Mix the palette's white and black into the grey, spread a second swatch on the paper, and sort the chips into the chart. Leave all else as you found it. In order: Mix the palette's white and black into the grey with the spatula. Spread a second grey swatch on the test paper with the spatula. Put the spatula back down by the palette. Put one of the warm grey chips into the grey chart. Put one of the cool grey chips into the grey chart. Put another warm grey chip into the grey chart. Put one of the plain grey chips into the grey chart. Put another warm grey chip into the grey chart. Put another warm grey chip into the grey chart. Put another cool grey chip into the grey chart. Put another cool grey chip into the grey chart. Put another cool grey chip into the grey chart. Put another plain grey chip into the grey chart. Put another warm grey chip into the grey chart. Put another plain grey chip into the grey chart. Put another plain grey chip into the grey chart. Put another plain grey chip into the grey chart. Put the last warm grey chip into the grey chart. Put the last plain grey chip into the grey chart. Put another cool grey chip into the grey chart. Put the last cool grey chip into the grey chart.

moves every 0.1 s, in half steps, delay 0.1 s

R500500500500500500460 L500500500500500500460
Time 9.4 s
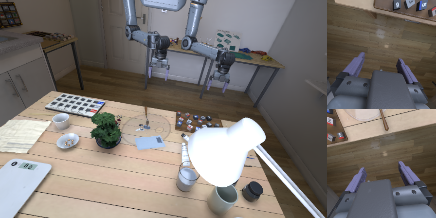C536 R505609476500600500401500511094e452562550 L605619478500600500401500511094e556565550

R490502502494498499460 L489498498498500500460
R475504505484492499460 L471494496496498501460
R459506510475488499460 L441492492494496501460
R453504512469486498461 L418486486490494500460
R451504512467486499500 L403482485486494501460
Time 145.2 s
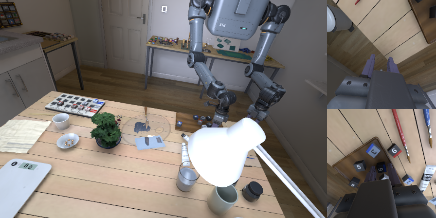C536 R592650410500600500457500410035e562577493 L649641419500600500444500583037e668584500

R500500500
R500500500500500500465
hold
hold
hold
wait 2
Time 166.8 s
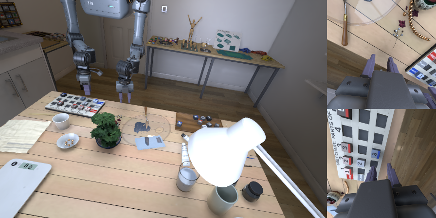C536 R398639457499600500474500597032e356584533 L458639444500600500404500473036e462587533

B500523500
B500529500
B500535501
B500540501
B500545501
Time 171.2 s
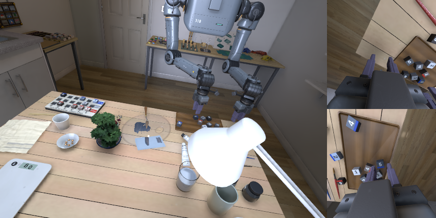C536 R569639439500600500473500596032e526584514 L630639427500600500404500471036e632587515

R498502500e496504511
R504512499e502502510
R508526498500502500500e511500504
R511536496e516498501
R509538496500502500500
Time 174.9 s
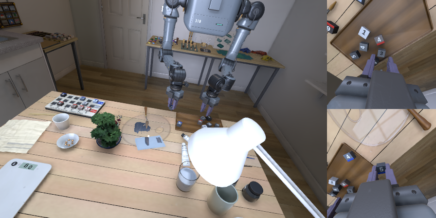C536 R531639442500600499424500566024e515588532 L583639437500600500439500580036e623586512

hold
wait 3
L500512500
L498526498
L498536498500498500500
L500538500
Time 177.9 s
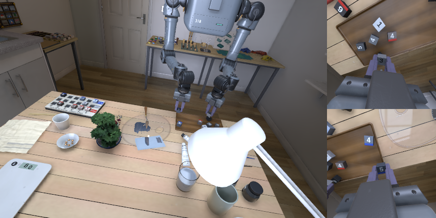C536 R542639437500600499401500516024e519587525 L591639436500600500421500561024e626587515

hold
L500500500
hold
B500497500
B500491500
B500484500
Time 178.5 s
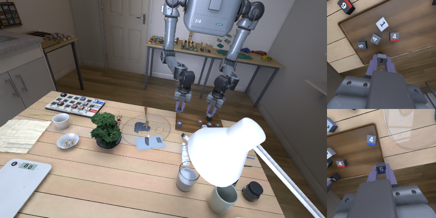C536 R541639437500600499401500514024e517587525 L590639436500600500419500559024e624587515

B500478500
R496500501 B500473500
B500467500
B500461500
B500456500
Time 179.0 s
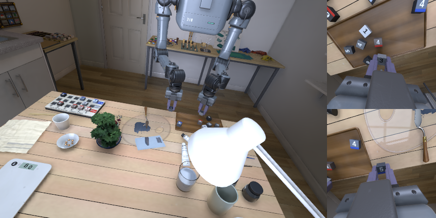C536 R527639439500600499401500514024e505587526 L576639437500600500419500559024e612587516

B500452500
B500448500
B500443500
B500439500
B500436500
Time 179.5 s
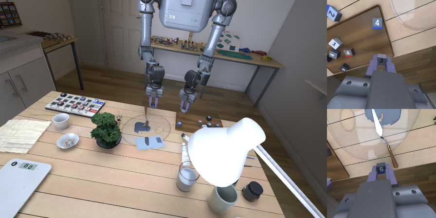C536 R498639442500600499401500514024e478587529 L547639440500600500419500559024e585587519

B500434500
B500432500
B500431500
B500430500
B500429500
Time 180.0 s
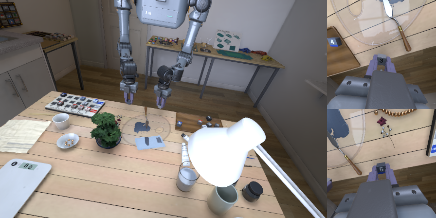C536 R460639445500600499401500514024e440587533 L509639444500600500419500559024e547587522

B500428500
B500430500
B500431500
B499432500
B499435500
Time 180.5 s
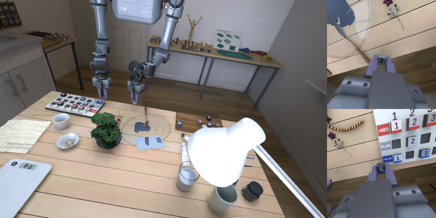C536 R421639449500600499401500514024e401587537 L470639447500600500419500559024e508587526

B500438500
B500441500
B500444500
B500448500
B500453500
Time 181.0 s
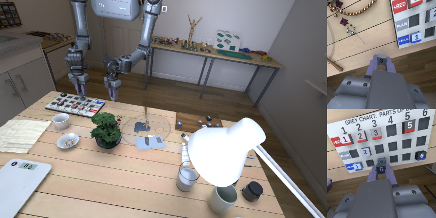C536 R387639453500600499401500514024e367587540 L436639451500600500419500559024e474587530

B500458500
B500464500
B500469500
B499474500
B499480500
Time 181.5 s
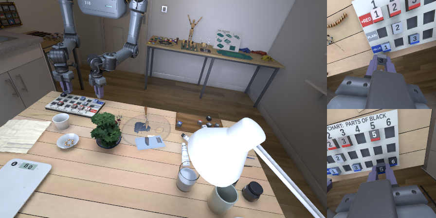C536 R366639455500600499401500514024e344587543 L415639453500600500419500559024e451587532

B500487500
B500493500
hold
hold
hold
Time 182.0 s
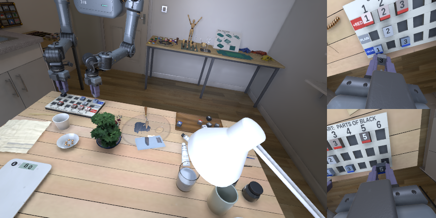C536 R361639456500600499401500514024e338587543 L410639454500600500419500559024e445587533

hold
hold
R512504500
R524510497
R530514496
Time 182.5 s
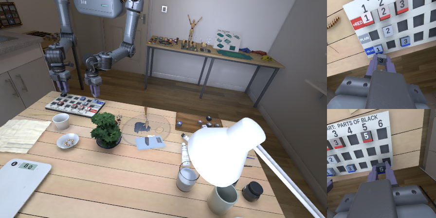C536 R363640455500600499401500514024e338587543 L410639454500600500419500559024e445587533

R530518496
R520522498
R506520501
R500512500
hold
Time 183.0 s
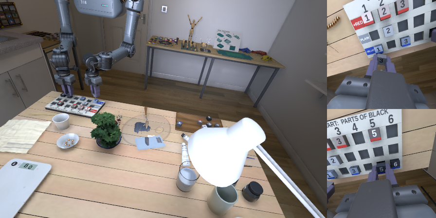C536 R368645455500600499401500514024e339587541 L410639454500600500419500559024e445587533

R500500500
hold
hold
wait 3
R500506500
R502510500
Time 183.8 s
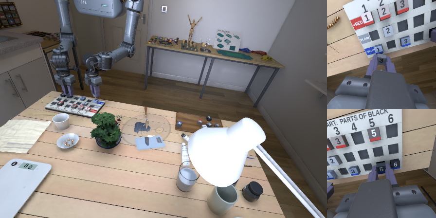C536 R368645455500600499401500514024e339587541 L410639454500600500419500559024e445587533

R502510498
R502510498
R500506500
hold
hold
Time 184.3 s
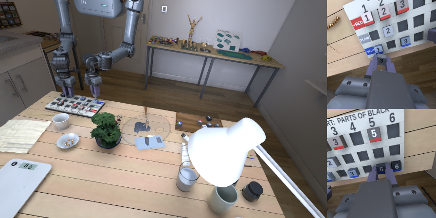C536 R368648455500600499401500514024e339587541 L410639454500600500419500559024e445587533

R500500500500500500510
R500500500500500500508
hold
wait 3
R500492500 L500500500500492500500
R500478500 L500500500500480500500
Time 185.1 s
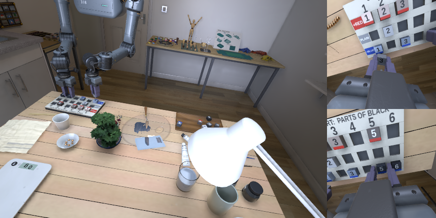C536 R368648455500600499401500514032e339587541 L410639454500600500419500559024e445587533

R492466502500502500505 L493500495500472500500
R480460502500506500500 L482500489500468500500
R456470504500510500500 L463500479500468500500
R430486507500512500500 L441500467500470500500
R414498508500510500500 L427498459500470500500
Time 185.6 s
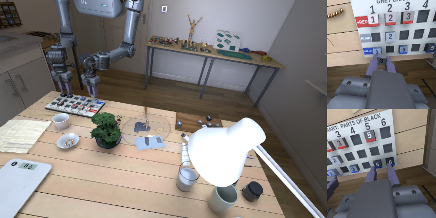C536 R364640455500600499402500518032e338587543 L406639451500600501407500536024e445586530

R414500508500510500500 L425498458498470500500
R428500508500510502500 L440506463498476500500
R450500506500510502500 L461516475
R472500503500510500500 L477524486500498502500
R490500502500510500500 L491528496
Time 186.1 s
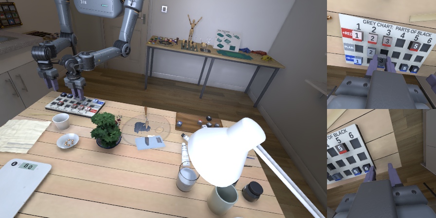C536 R343639457500600499404500528037e335588548 L389641441501600500401501514024e439581515

R500500500500508500500 L500522500
hold
L502502500
hold
hold
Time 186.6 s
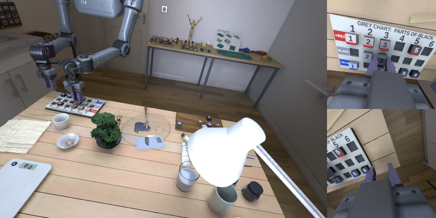C536 R342639458500600499406500533037e335588549 L388646441500600500401500514024e439581513

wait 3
L498504502
L496510503
L498512502
L500510500
hold
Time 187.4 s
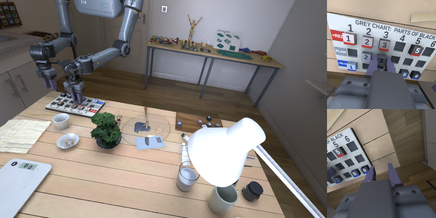C536 R342639458500600499406500533037e335588548 L388647441500600500401500515024e439581513

L500502500
hold
hold
L500500500500498500510
L500500500500498500508
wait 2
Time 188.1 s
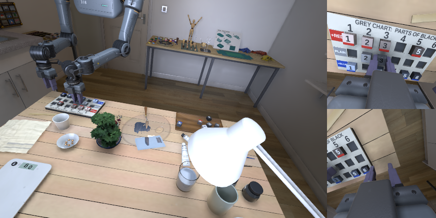C536 R342639458500600499406500533037e335588548 L388648441500600500401500514024e439581513

hold
hold
L500498500
L500484500
R502500500 L502470500500504500500
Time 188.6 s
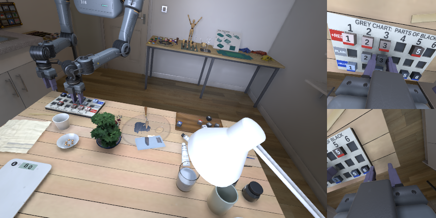C536 R342639458500600499406500533037e335588548 L388647441500600500401500514032e439581513

R514500497 L512462498500518500500
R531500492 L528462499500530500500
R555502487 L556476495500536500500
R574502482 L580494495500538498500
R588500479 L593500494500536498500
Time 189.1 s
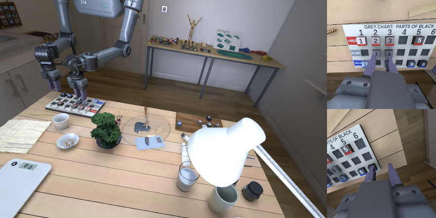C536 R351639456500600499406500533037e335588546 L397639440500600500407500537032e440582516

R592498478 L597500494500536500500
R589500477 L597500494500536500500
R589500477 L595502494502536500500
R586500479 L590500493502538500500
R578498481 L582500494500538500500
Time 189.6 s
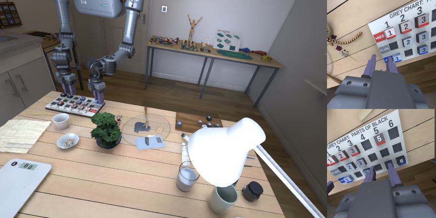C536 R376639449499600499406500533037e341585535 L423639439500600500426500567032e446585521

R557498487 L560500496500536498500
R535500491 L536500499500534498500
R515500495 L516500499500520500500
L504500501500506500500
hold
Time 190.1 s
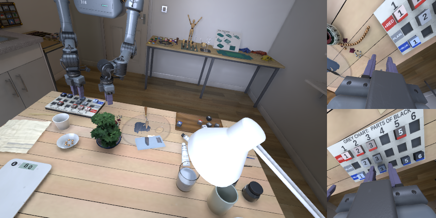C536 R387639446500600499406500533037e347583528 L435639438500600500446500584032e448585521

hold
hold
B500503500
B500509500
B500515500
L506500499 B500521500
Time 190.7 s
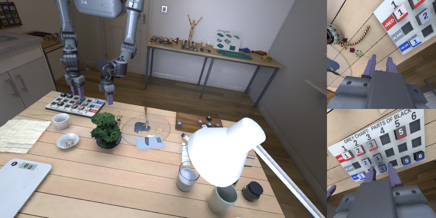C536 R388639446500600499406500533037e349583528 L436639438500600500446500584032e450585521

B500527500
B500532500
B500537500
B500543499
B500547499
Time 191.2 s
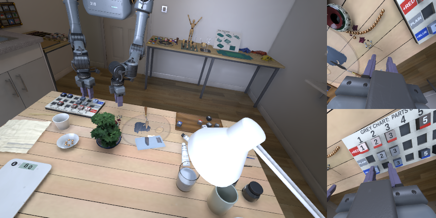C536 R404639445500600499406500533037e365583527 L452639436500600500446500584032e466585519

B500552500
B500556500
B501559499
B501562499
B500565500
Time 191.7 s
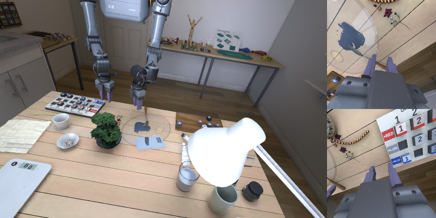C536 R434639442500600499406500533037e394583524 L482639433500600500447500585032e495585516

B500568500
B500569500
B500570499
B500571499
B500572499
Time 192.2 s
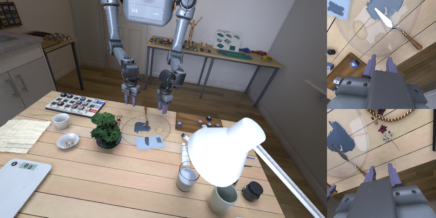C536 R471639438500600499406500533037e432583520 L520639429500600500447500585032e533585512

B500571500
B500570500
B500569500
B500568499
B500565499
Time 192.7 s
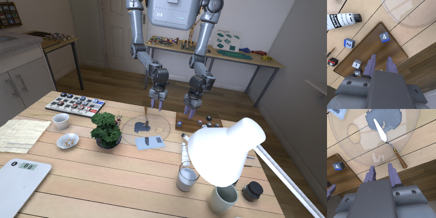C536 R511639434500600499406500534037e471583516 L559639425500600500447500585032e572585508

B500562500
B500559500
B500556499
B500551499
B500547500
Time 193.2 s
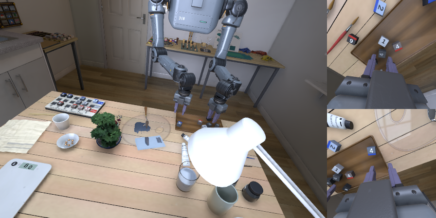C536 R548639430500600499406500534037e511583512 L596639421500600500447500585032e612585504

B500542500
B500537500
B500532500
B500527500
B500521500
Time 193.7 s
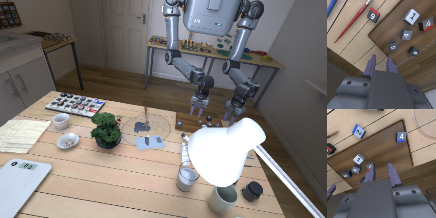C536 R567639428500600499406500534037e528583510 L616639419500600500447500585032e629585502

B500515500
B500509500
hold
hold
hold
